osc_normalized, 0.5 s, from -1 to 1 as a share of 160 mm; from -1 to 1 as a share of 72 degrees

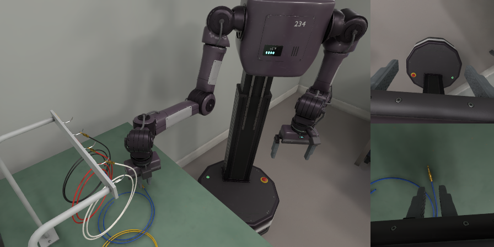R 453 -470 44, -5 -3 -100, -50 87 0, 22. L 357 47 119, 0 0 -100, 0 -100 0, 110. Camera 1001 -313 741, -79 -3 -61, -5 100 2

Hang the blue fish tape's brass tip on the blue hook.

[-0.065, -0.044, -0.166, -0.027, 0.040, 0.085, 0.74, 0.000, 0.000, 0.000, 0.000, 0.000, 0.000, -1.00]
